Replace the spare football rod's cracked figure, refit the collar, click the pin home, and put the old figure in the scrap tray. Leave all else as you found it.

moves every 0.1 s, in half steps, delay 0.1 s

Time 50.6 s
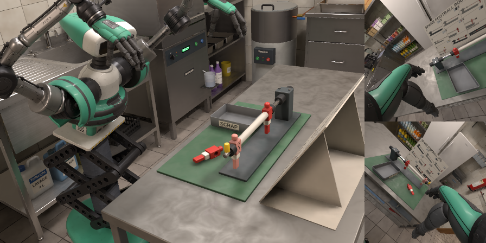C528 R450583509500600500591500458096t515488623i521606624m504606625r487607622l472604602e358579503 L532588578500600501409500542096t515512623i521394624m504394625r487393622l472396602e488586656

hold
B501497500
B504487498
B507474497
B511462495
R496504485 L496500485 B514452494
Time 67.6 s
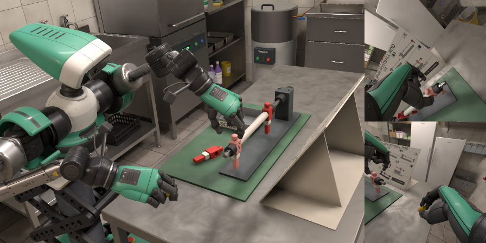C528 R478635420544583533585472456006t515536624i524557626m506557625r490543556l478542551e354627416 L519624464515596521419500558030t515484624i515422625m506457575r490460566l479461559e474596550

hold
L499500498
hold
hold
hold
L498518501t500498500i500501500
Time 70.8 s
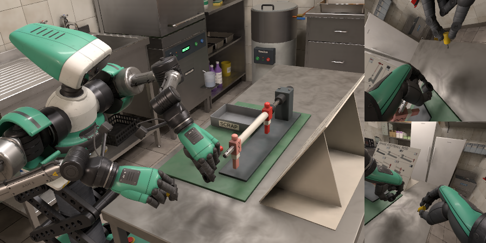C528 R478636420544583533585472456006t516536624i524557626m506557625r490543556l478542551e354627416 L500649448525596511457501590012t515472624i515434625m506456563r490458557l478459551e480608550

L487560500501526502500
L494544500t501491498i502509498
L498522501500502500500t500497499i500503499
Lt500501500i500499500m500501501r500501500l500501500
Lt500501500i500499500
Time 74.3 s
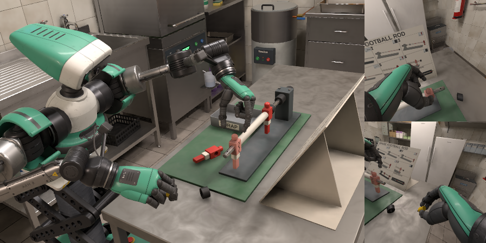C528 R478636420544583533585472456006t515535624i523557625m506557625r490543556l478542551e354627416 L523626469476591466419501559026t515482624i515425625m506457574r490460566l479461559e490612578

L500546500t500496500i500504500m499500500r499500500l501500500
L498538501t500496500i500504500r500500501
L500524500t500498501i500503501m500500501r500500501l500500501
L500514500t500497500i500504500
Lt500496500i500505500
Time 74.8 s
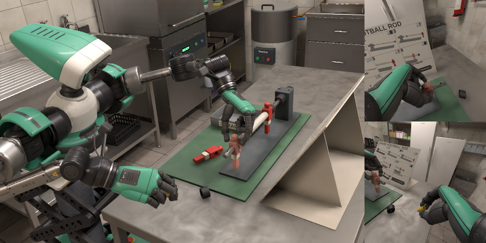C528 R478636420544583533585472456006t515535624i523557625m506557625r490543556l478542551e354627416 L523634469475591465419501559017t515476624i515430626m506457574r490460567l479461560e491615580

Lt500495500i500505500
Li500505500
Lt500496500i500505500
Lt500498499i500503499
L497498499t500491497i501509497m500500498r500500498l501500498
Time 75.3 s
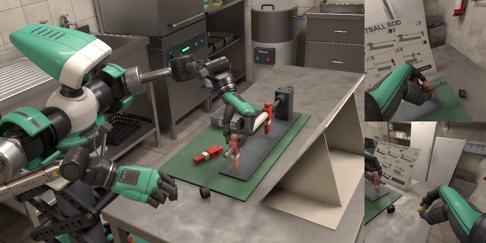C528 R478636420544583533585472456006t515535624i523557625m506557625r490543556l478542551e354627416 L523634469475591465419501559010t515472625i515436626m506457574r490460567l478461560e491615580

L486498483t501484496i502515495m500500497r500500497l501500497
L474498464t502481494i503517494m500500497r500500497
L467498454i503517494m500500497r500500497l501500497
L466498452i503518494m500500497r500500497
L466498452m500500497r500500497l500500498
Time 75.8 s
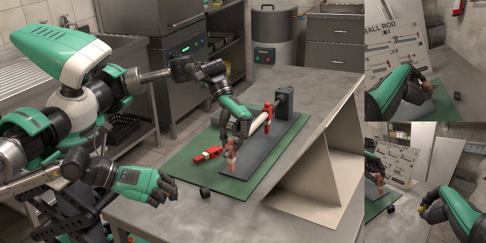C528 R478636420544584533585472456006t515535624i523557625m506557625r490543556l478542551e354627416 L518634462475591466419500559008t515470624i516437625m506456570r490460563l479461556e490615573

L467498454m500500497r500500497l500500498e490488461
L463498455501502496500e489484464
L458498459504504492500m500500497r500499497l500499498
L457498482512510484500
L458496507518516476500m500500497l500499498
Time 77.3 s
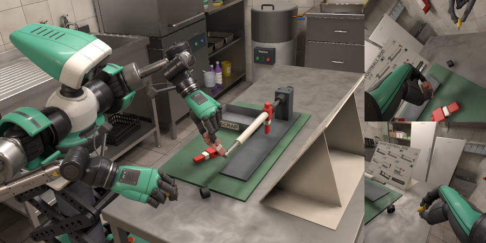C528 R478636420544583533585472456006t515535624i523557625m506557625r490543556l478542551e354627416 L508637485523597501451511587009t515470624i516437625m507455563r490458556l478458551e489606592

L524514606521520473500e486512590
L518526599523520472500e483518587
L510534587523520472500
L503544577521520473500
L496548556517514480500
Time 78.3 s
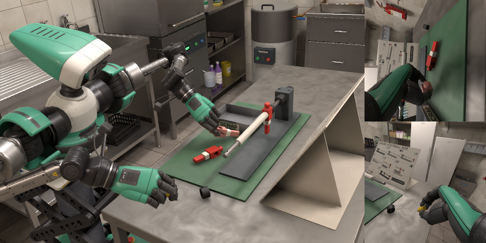C528 R478636420544583533585472456006t515535624i523557625m506557625r490543556l478542551e354627416 L512654516556582513476501597009t515470624i515437625m507455563r490458556l478458551e484616618

L491524499t500495499i500505499
Lt500501500i500499500r500501500
L500502500t500502500i500499500r500501500
Lt500502500i500498500
Lt500502500i500498500
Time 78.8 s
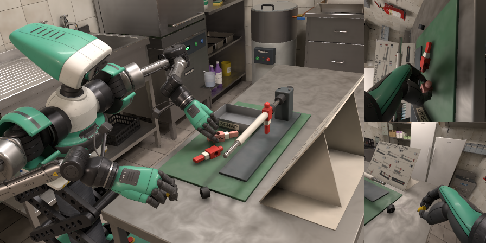C528 R478636420544583533585472456006t515535624i523557625m506557625r490543556l478542551e354627416 L511657516556582513476501597013t515473624i515435626m507455563r490458556l478458551e484617618

Lt500505500i500495500m500500502r500500501l500501501
Rt500513496i499494498 Lt500507500i500492500m500499504r500502503l500501503
Lt500506500m500502507r500501506l501502506
Lm500502508
Lm500502506r500500503l500500502
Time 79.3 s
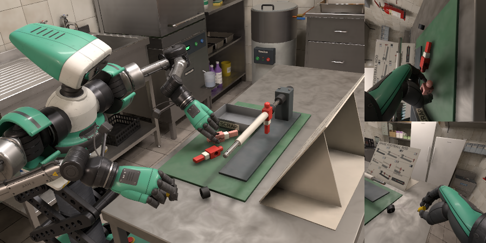C528 R478636420544583533585472456006t515535624i524557625m506557625r490543556l478542551e354627416 L511657516556582513476501597023t515480624i515427626m507456569r490460561l478461555e484617618

Lm500500504r500500502l500500502
Lr500500502
Lr500500502
Lr500500502l501500502
Lr500500502
hold
L500492500t500501500i500499500
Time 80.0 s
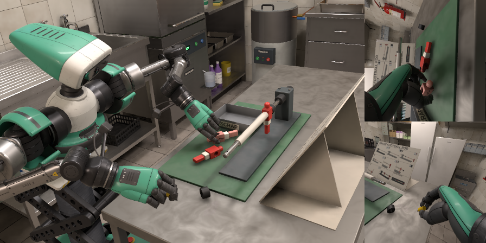C528 R478636420544584533585472456006t515535624i524557625m506557625r490543556l478542551e354627416 L511657516556582513476501597024t515481624i515426626m507456574r490460566l479461559e484617618

L498460494499498504500e501478489
L495428485497494509500e503466482
L491430471491490518500e504468472
L488456462489486524500
L487482458488484529500
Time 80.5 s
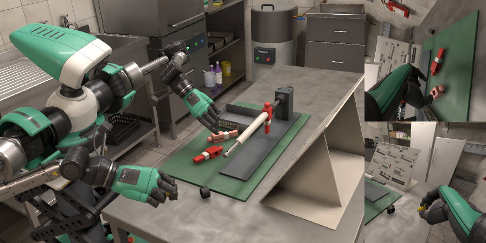C528 R478636420544584533585472456006t515535624i524557625m506557625r490543556l478542551e354627416 L508645510543589512468502595025t515481624i515425626m507456574r490460566l479461559e485611613

L488492455486484529500
L488498455486484529500
L489500457486484529500
L489500457486484529500
L489500457486484529500
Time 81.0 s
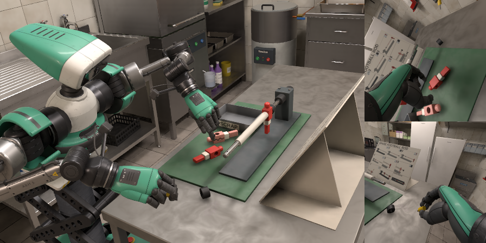C528 R478636420544584533585472456006t515535624i524557625m506557625r490543556l478542551e354627416 L505645499519598507455502589025t515481624i515425626m507456574r490460566l479461559e489610603

L489500457485484528500e506498473
L488502462485486528500
L492500475491490518500
hold
hold
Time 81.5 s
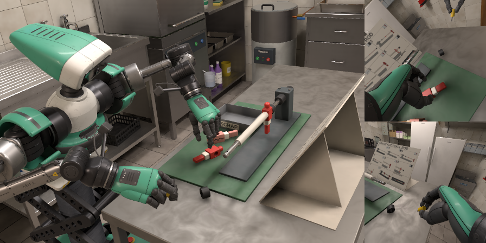C528 R478636420544584533585472456006t515535624i524557625m506557625r490543556l478542551e354627416 L502645492500600500446500584025t515481624i515425626m507456574r490460566l479461559e490611597

hold
hold
L499520503t500497500i500503500
L499538503t500495500i500505500
L499548503t500499500i500502500
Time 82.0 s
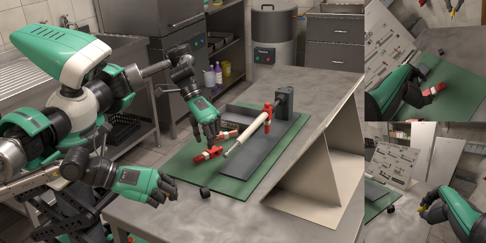C528 R478636420544583533585472456006t515535624i524557625m506557625r490543556l478542551e354627416 L502649492501600500446501584021t515479624i515428626m507456574r490460566l479461559e490612598

L501544502t500495500i500506499r500500499
L500536500t500499500i500503500r500501500
L498526501t500496500i500505500r500500501
L500512500t500496500i500504500r500500501
Li500505500
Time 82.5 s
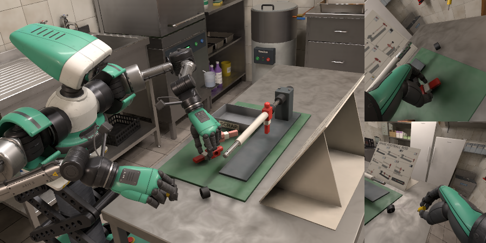C528 R478636420544584533585472456006t515535624i524557625m506557625r490543556l478542551e354627416 L502657492501600500446501584014t515474624i515434625m507456574r490460567l479461559e491616599

L500500500t500496500i500505500
Lt500496500i500505500
Lt500496500i500501500
Lt500496499i501506498r500500499
Lt501489497i502513496m500500497r500500497l500500498
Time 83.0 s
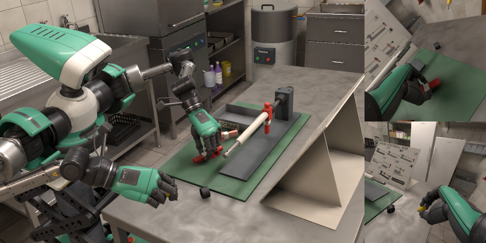C528 R478636420544583533585472456006t515535624i524557625m506557625r490543556l478542551e354627416 L502657492501600500446501584009t515471625i515437626m507456574r490460566l479461559e491616598

L500496500t501483494i503519493
L498480501m500500497r500500497l501500497
L498462501t502482494i503518493m500500497r500500497
L498450501i503518494m500500497r500500497l501499498e495474497
L500452500m500500497r500500497l500500498
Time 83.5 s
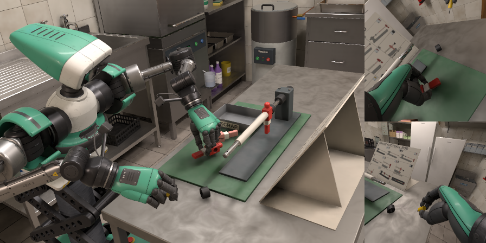C528 R478636420544584533585472456006t515535624i524557625m506557625r490543556l478542551e354627416 L502651492501600499446501584007t515470624i515439625m507456569r490460562l479460556e490613598

L500468500
Lm500500497r500499497l500500498
hold
Lm500500497r500499498l500499498
L497494499500504500500
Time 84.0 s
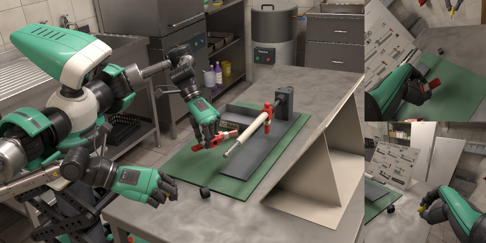C528 R478636420544584533585472456006t515535624i524557625m506557625r490543556l478542551e354627416 L502647492501600500446501584007t515470624i515439625m507456565r490459558l479460553e490611598

L491466490500516494500m500499498r500499498l500499498
L485438479500528487500
L482436470501534483500
L481456466501536483500r499498499l500499500
L482476462499536484500
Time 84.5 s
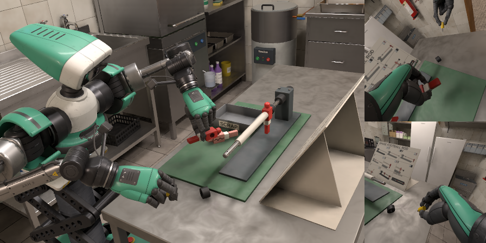C528 R478636420544583533585472456006t515535624i524557625m506557625r490543556l478542551e354627416 L499636486511599499466505594008t515470624i515439625m507455563r490458556l478459551e490608593

L483486459499536484500
L483492459499536484500e502500472
L481496458499538482500e501498475
L481496460499536482500
L483500459499536484500
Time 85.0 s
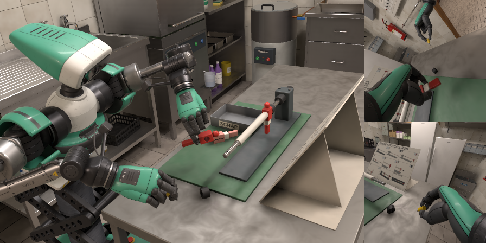C528 R478635420544583533585472456006t515535624i524557625m506557625r490543556l478542551e354627416 L495634476524597492499508600008t515470624i515439625m507455563r490457556l478458551e490608586

L487500458499536484500
L491502459499536484500
L496502459499536484500
L503506461499536484500
L515512462499536482500
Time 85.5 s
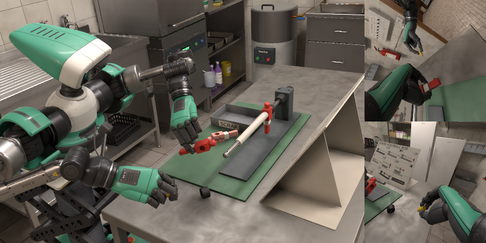C528 R478636420544584533585472456006t515535624i524557625m506557625r490543556l478542551e354627416 L494635464535592481535506593008t515470624i515439625m507455563r490457556l478458551e490611577

L529518464499536482500
L546526465499536484500
L554530471500534485500
L538520482499522490500
L515506493498510494500
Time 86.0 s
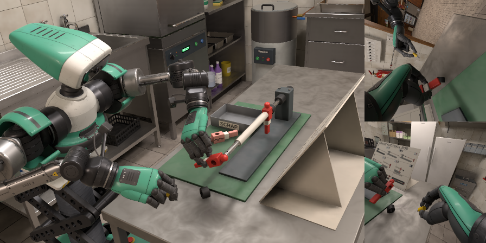C528 R478636420544584533585472456006t515535624i524557625m506557625r490543556l478542551e354627416 L503641456539587471558501581008t515470624i515439625m507455563r490457556l478458551e490618568

Le500492500
hold
hold
L504500507500498500500
L510498514499498498500
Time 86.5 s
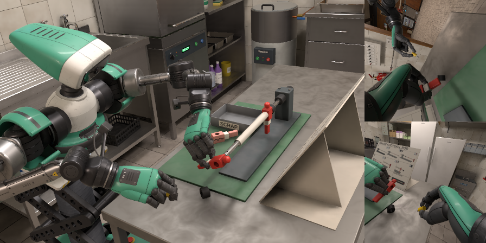C528 R478636420544583533585472456006t515535624i524557625m506557625r490543556l478542551e354627416 L504640457540587471558501581008t515470624i515439625m507455563r490457556l478458551e490618569

L512498517
L509498516
L509498514
L508498512
hold
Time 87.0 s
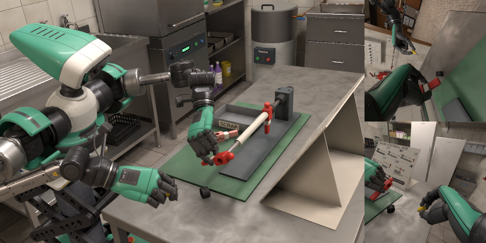C528 R478636420544583533585472456006t515535624i524557625m506557625r490543556l478542551e354627416 L507640460540587470558501581008t515470624i515439625m507455563r490457556l478458551e491618572

hold
hold
L509500516
L521500533
L528498544
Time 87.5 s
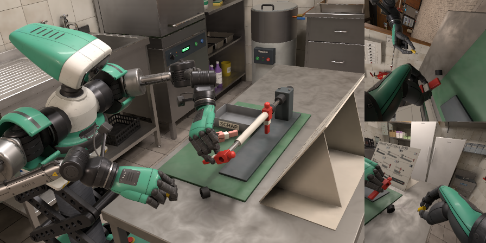C528 R478636420544583533585472456006t515535624i524557625m506557625r490543556l478542551e354627416 L509640464541586470558501581008t515470624i515439625m507455563r490457556l478458551e491619575

L528498542
L527500540
L526500538e502502533
L520498531
L513498521t501486496i502514495
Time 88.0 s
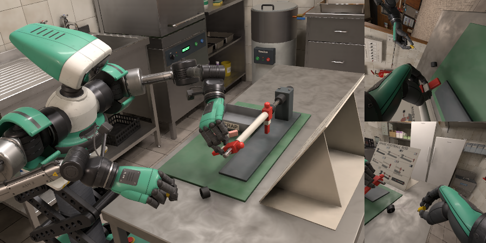C528 R478636420544584533585472456006t515535624i524557625m506557625r490543556l478542551e354627416 L516640473541586470558501581008t515470624i515439625m507455563r490457556l478458551e492620583

L505498509t501495499i501505499
Lt500501500i500499500
Lt500501500i500499500
Lt500502500i500499500
Lt500502500i500498500
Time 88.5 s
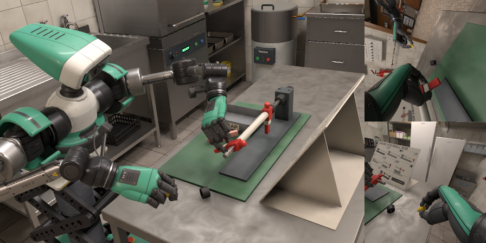C528 R478636420544583533585472456006t515535624i524557625m506557625r490543556l478542551e354627416 L516640474540587470558501581012t515473624i515437626m507455563r490457556l478458551e492620583

Lt500506500i499493500m500500502r500501501l500501501
Lt500510500i500488499m500499504r500501502l500500503
Lt500511500i500487499m499501506r500502506l500501504
Lt500507500i500492500m499500506r500501504l501502506
Lt500503500m500501505r500501507
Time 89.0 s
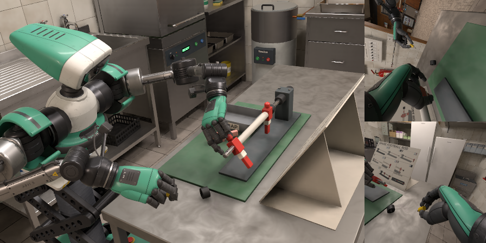C528 R478636420544584533585472456006t515535624i524557625m506557625r490543556l478542551e354627416 L516640474540587470558501581030t515484624i515422625m506455570r490459561l478460557e492620583

Lm500501504l500500502
Lm500501503r500501503l500500502
Lr500500501
Lr500500501
Ll501501501
